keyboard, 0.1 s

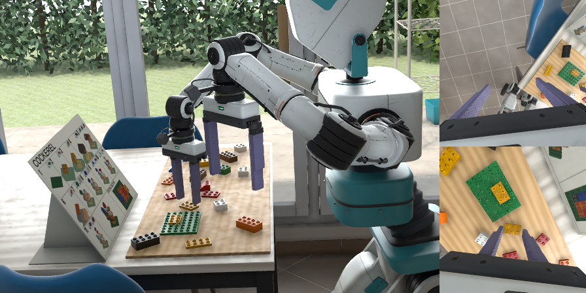R -138 693 1726, 0 100 0, -73 0 68, 54. L -2 486 1311, 0 100 0, -63 1 78, 128. Base. Camera 733, -2 30 95, 100 7 0

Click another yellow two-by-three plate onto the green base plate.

R> f2
